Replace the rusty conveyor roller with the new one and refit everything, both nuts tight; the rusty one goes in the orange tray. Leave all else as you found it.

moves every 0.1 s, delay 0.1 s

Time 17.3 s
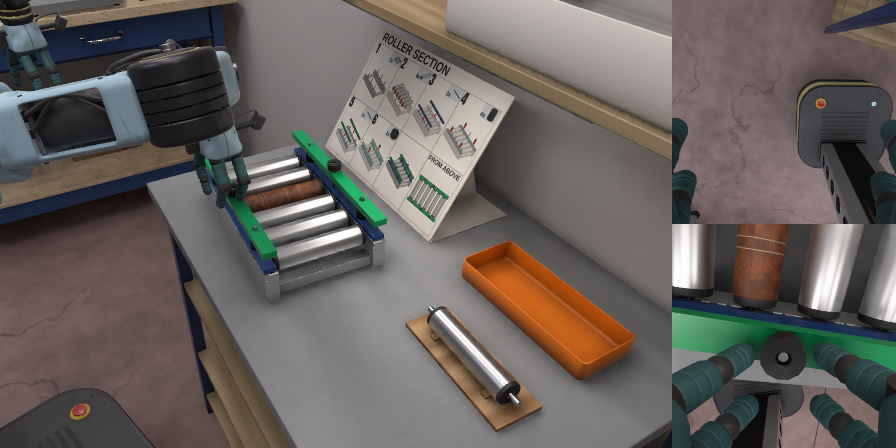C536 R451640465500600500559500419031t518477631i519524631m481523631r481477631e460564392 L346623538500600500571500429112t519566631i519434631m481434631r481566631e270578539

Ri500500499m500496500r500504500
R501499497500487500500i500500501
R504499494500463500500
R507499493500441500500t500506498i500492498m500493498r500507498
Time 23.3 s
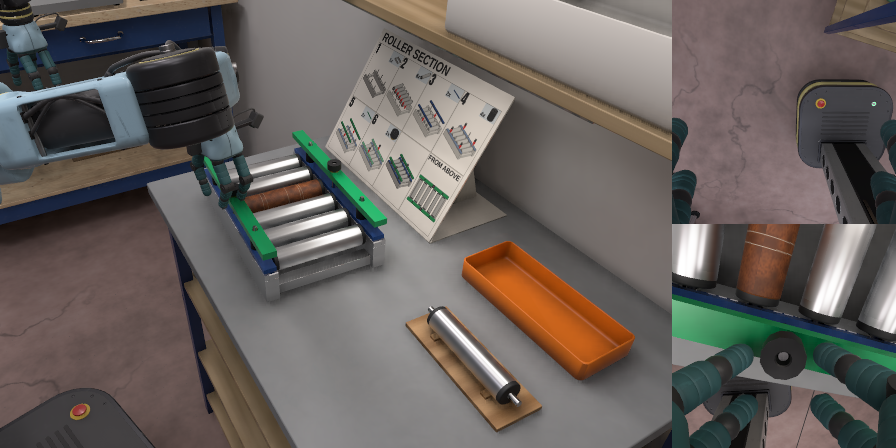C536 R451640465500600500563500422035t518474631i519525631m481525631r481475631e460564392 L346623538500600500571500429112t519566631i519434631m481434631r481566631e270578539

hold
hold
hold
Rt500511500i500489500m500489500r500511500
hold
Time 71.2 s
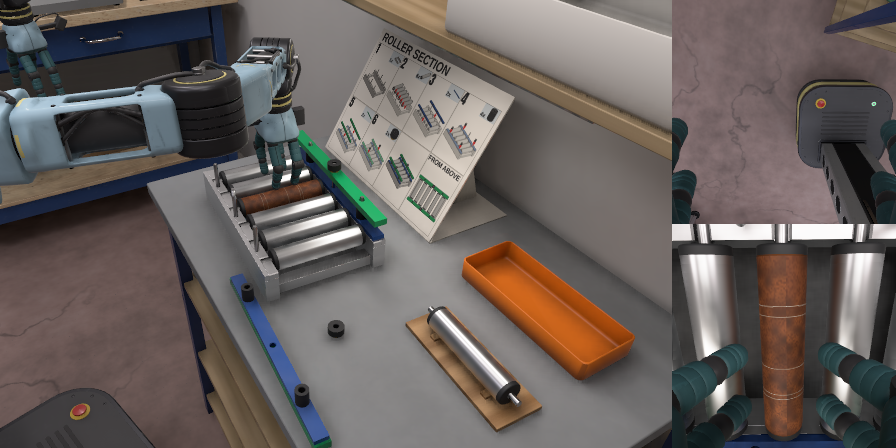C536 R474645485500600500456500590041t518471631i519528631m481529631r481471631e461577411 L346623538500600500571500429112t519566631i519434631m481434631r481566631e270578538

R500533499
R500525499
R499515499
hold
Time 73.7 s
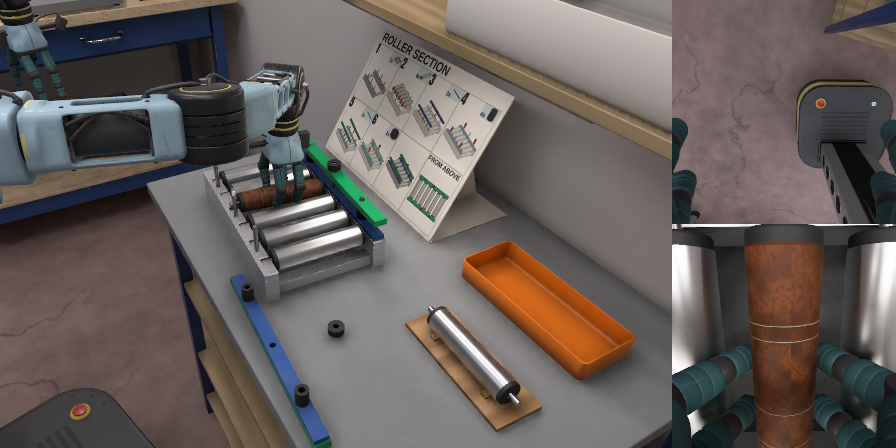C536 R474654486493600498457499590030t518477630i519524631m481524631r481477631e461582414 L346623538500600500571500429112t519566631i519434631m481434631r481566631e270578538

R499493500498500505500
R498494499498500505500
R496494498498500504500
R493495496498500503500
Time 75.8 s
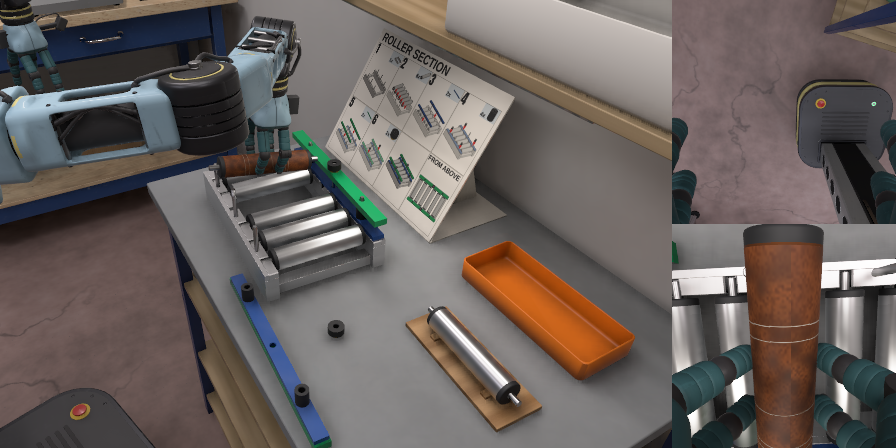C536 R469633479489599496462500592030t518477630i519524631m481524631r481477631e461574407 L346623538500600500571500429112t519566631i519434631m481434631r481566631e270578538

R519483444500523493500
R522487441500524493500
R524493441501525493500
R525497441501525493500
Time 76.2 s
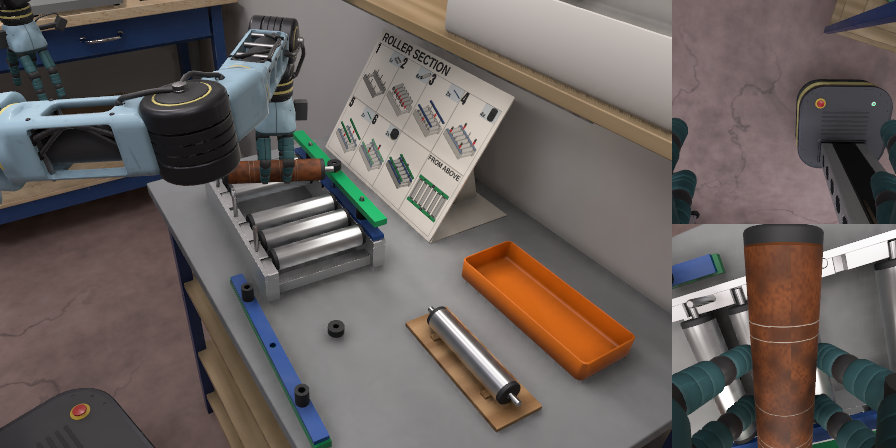C536 R476628462495600498486501599030t518477630i519524631m481524631r481477631e461573390 L346623538500600500571500429112t519566631i519434631m481434631r481566631e270578538

R526502442502525493500
R527505442502525493500
R528508443503524492500
R528511443503524492500
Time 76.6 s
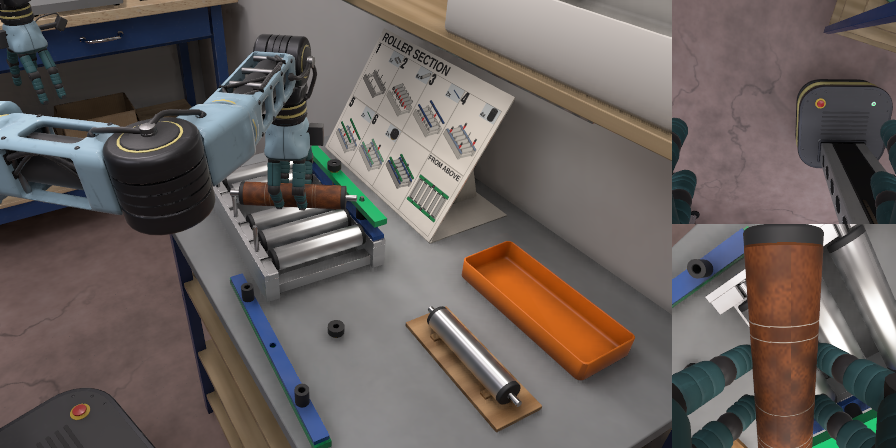C536 R485629443503600501514498599030t518477630i519524631m481524631r481477631e457576373 L346623538500600500571500429112t519566631i519434631m481434631r481566631e270578538

R528513443504524492500
R528515443504524492500
R528516443505524492500
R527517444505524492500
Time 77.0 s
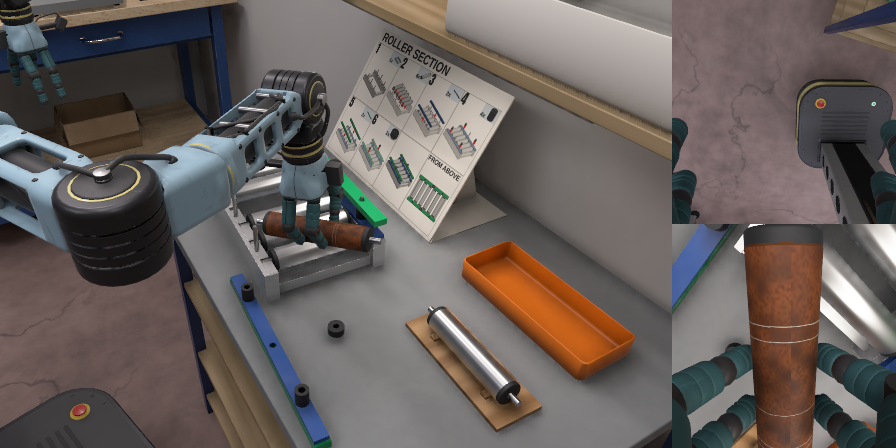C536 R493633428512599504536492593030t518477630i519524631m481524631r481477631e449580359 L346623538500600500571500429112t519566631i519434631m481434631r481566631e270578539

R526517445506524492500e473511472 Le501499501
R525517445507524492500
R524516445508524492500
R522516446508523493500
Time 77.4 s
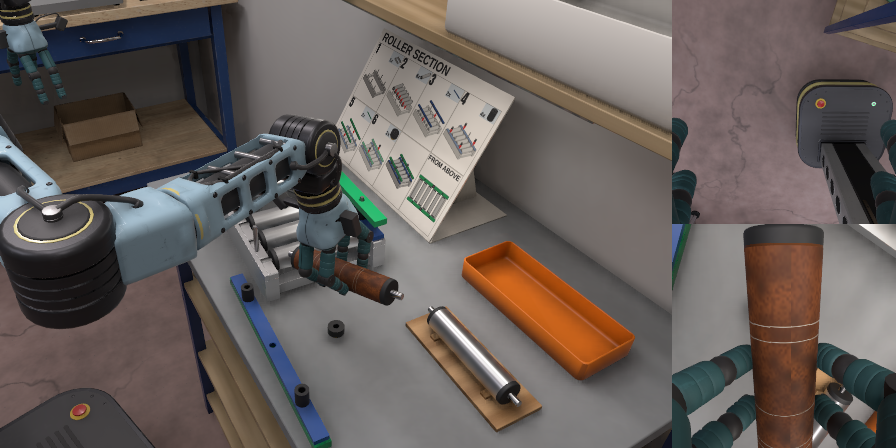C536 R503639410521598506558482579030t518477630i519524631m481524631r481477631e440583349 L346623538500600500571500429112t519566631i519434631m481434631r481566631e270578539

R518513453507520494500
R513509463506515495500
R507504477503510496500
hold
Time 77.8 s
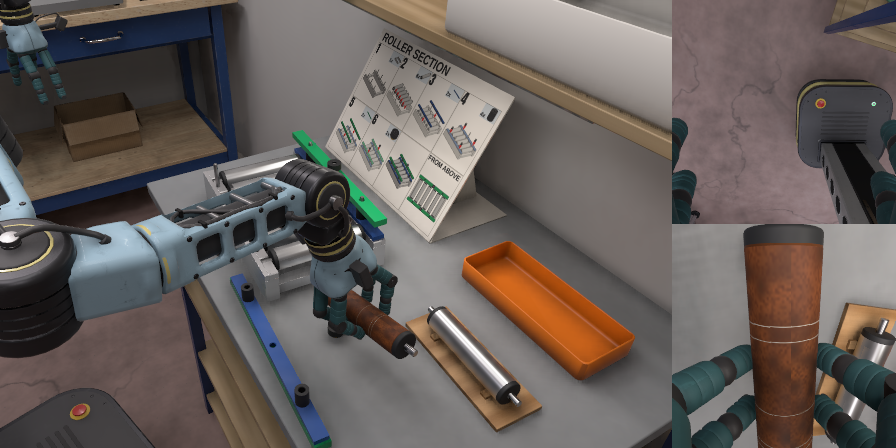C536 R510644393530595509574471560030t518477630i519524631m481524631r481477631e433585343 L346623538500600500571500429112t519566631i519434631m481434631r481566631e270578539

R500499496
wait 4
Rt501530486i500453468m500453468
R498498501
hold
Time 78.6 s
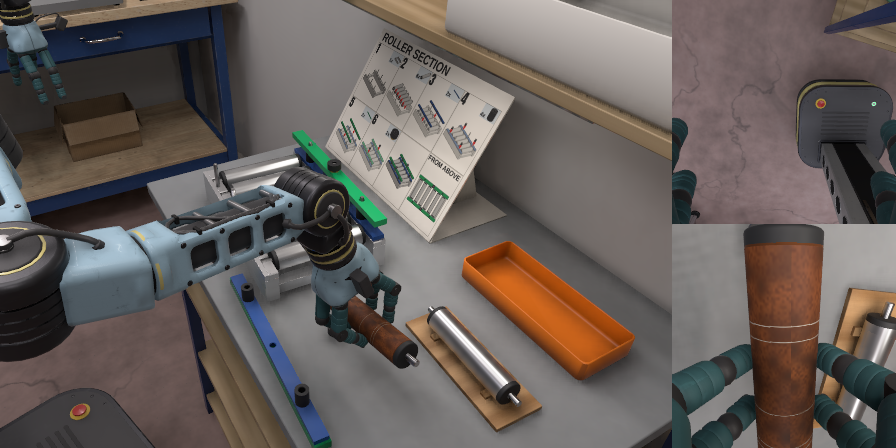C536 R511645391532595508576470558030t519477630i519524631m481523631r481477631e431585342 L346623538500600500571500429112t519566631i519434631m481434631r481566631e270578539

hold
hold
B500499501
B503492510
B509479526
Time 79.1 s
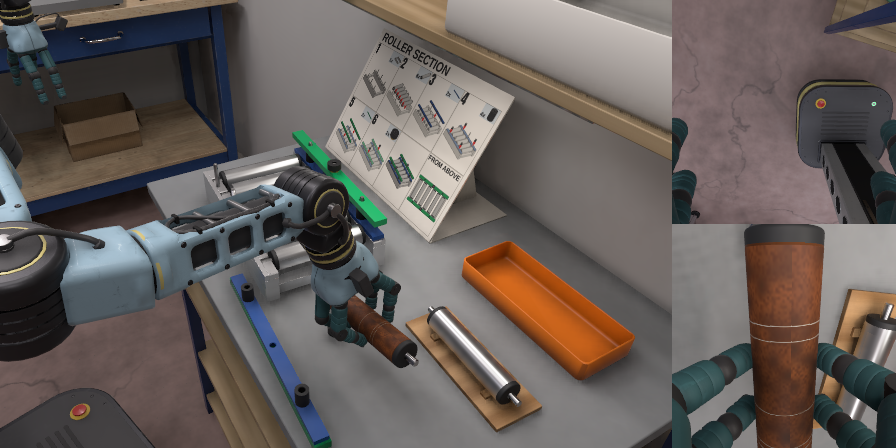C536 R510645392532595508576470558030t519477630i519524631m481523631r481477631e432585342 L346623538500600500571500429112t519566631i519434631m481434631r481566631e270578538

B516464544
B522453557
B525448563
B524448563
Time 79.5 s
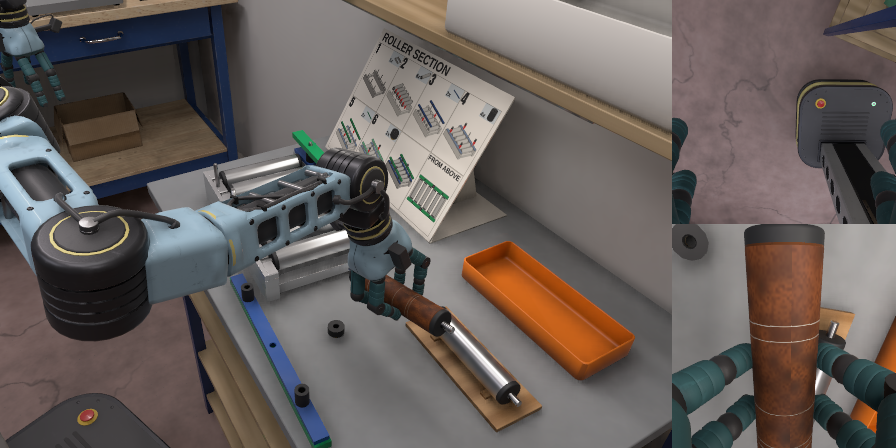C536 R526644406531594511569469566030t519477630i519524631m481523631r481477631e454585348 L347623533500600500578500438112t519566631i519434631m481434631r481566631e272578526

B521455556
B516466543
B509480524
R495495500
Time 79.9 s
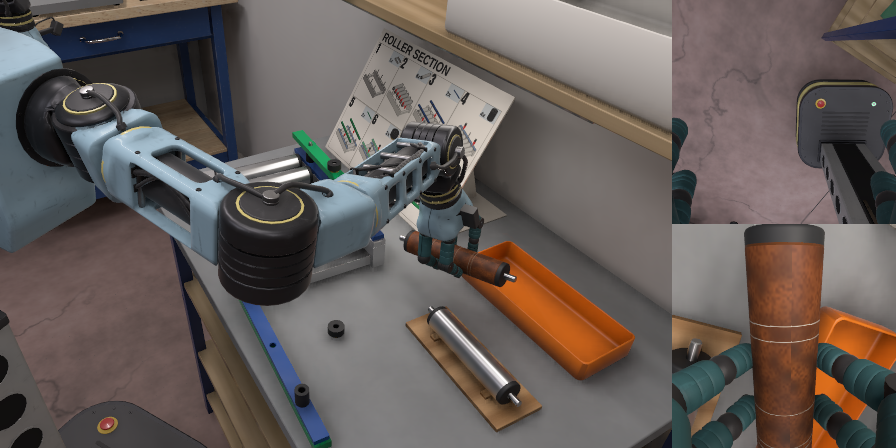C536 R548646429528595516558470576030t519477630i519524631m481523631r481477631e484585360 L351623526499600500587501451112t519566631i519434631m481434631r481566631e277578507

hold
hold
hold
hold
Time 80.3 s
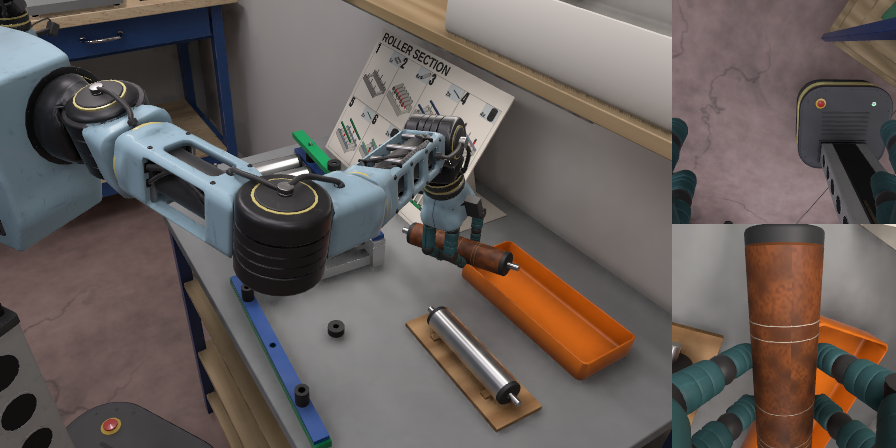C536 R548644431528594517556470577030t519477630i519524631m481523631r481477631e487585361 L350623526500600500588500452112t519566631i519434631m481434631r481566631e277578505

hold
hold
hold
hold
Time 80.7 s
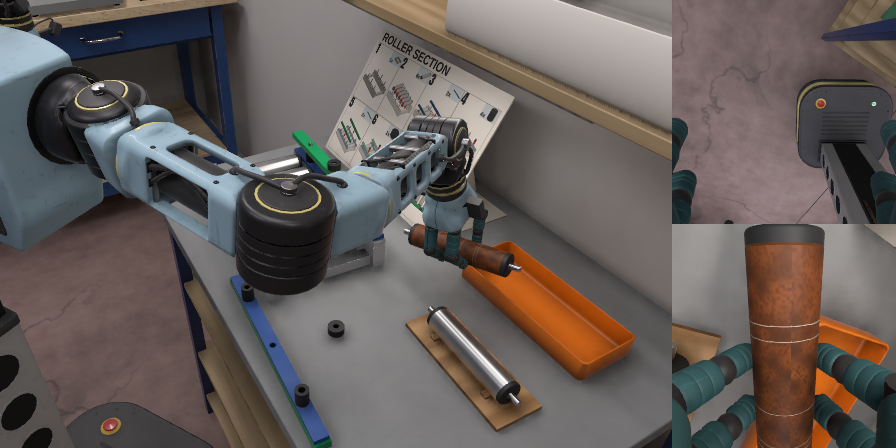C536 R549645431528595516556470577030t519477630i519524631m481523631r481477631e487585362 L351623526500600500588500452112t519566631i519434631m481434631r481566631e278578506

hold
hold
R511500494502504500500
R524502489503509501500
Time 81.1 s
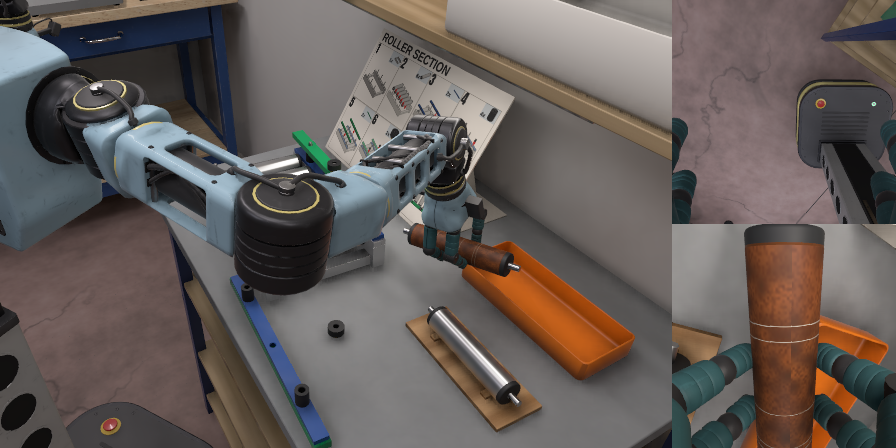C536 R549645431528595516556470577030t519477630i519524631m481523631r481477631e487585362 L351623526500600500588500452112t519566631i519434631m481434631r481566631e278578506

R540505482505515502500
R551506478507519502500
R559507476507522502500
R560505476507522501500
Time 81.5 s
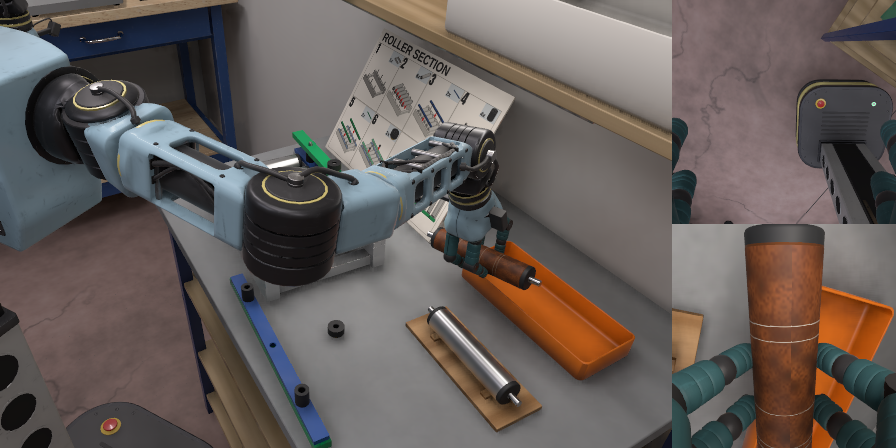C536 R560647427528594517567468567030t519477630i519524631m481523631r481477631e490584365 L351623526500600500588500452112t519566631i519434631m481434631r481566631e278578506

R552499480505519501500
R540492485504515501500
R523490491502510500500
R511492496
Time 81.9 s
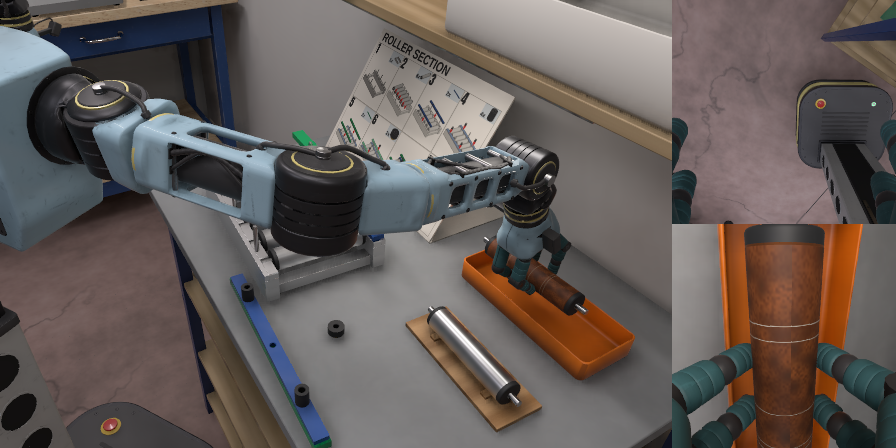C536 R578648420529594517581467549030t519477630i519524631m481523631r481477631e496583374 L351623526500600500588500452112t519566631i519434631m481434631r481566631e278578505

hold
Rt499530487i501453467m501453467
R499497499
hold
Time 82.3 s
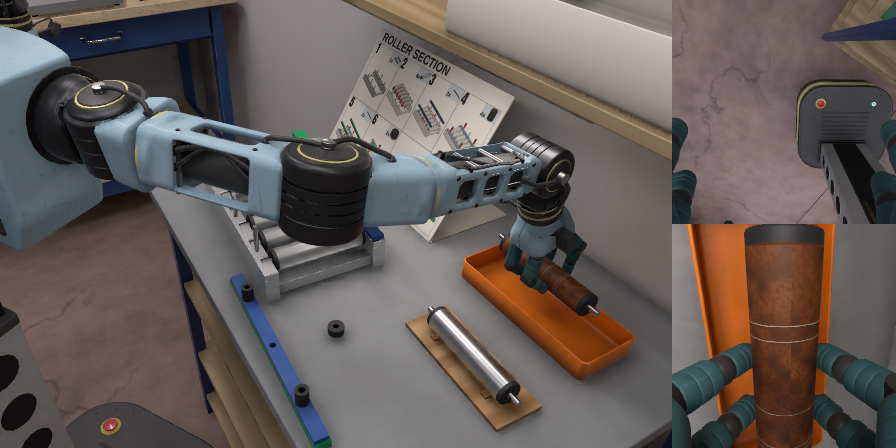C536 R581647419530594516583466545030t519477630i519524631m481523631r481477631e497582376 L351623526500600500588500452112t519566631i519434631m481434631r481566631e277578505

R502503501
R509512506500499499500
R513522508
R513530509
